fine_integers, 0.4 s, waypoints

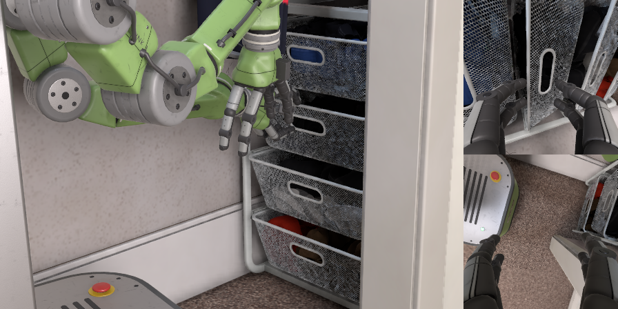R 379 -37 549, 7 18 -98, 92 36 13, 126, tips 18 -74 147, 18 74 147, -18 74 147, -18 -74 147. L 651 227 479, 91 23 -35, -33 -9 -94, 45, tips 18 31 147, 18 -31 147, -18 -32 147, -18 31 147. Camera -368 -1058 897, 54 79 -30, 82 -57 -2
37935,-3733,54863,-17363,-25534,-2952,12610,1842,-7382,14668,1842,7364,14674,-1842,7364,14674,-1842,-7363,14674,65086,22691,47865,-16005,12419,-8662,4512,1842,3052,14689,1842,-3060,14682,-1842,-3170,14702,-1842,3121,14657

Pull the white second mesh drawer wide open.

37928,-3738,54858,-17366,-25539,-2963,12610,1842,-7381,14668,1842,7362,14675,-1842,7362,14674,-1842,-7362,14675,68442,23076,47885,-15961,12364,-8719,4521,1842,3083,14713,1842,-3087,14693,-1842,-3189,14708,-1842,3093,14715
